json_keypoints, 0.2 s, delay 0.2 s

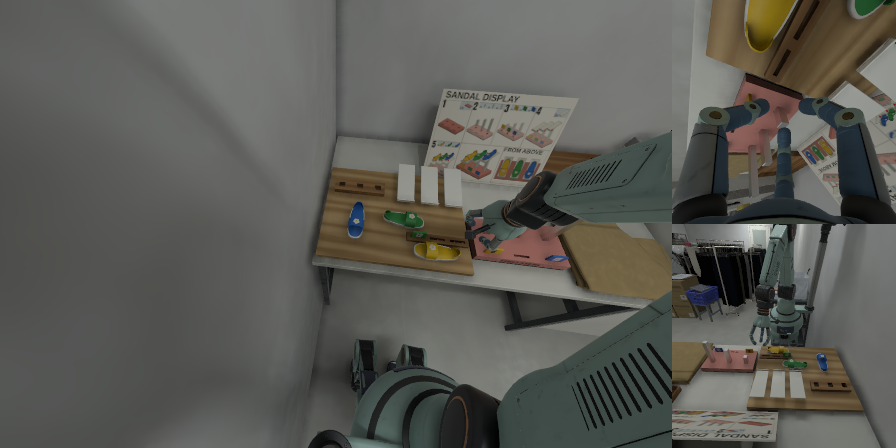R 403 -146 927, 32 -12 -94, 95 1 33, 39, tips 0 -27 146, 24 14 147, -23 14 147. Base. Camera 42 219 1465, 52 7 -85, 13 -99 0
{"arm": {"points": [364.0, -131.1, 1040.0, 375.1, -145.9, 917.9, 430.7, -145.2, 937.0], "thumb": [0.0, -27.4, 146.1], "index": [23.7, 14.2, 146.9], "middle": [-23.3, 13.8, 146.7]}, "base": [0.0, 0.0, 0.000]}

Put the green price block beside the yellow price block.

{"arm": {"points": [400.5, -44.3, 1035.4, 381.6, -44.9, 913.3, 440.1, -45.3, 918.3], "index": [23.9, 14.2, 147.0], "middle": [-23.5, 14.0, 146.8]}, "base": [-0.3, -0.1, 0.000]}
